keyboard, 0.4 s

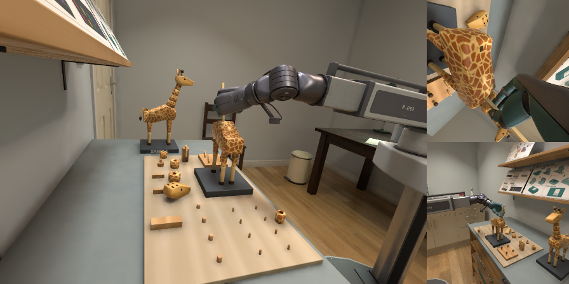R 43 107 715, -16 36 92, -94 22 -25, 5, tips 14 36 123, 21 57 121, 4 55 122, -12 51 119, -28 52 107. Camera 354, 3 28 96, 100 -10 0

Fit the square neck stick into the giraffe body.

> f6 s2 thumb -1 -10 3 index 0 6 1 middle 0 2 0 ring 0 3 1
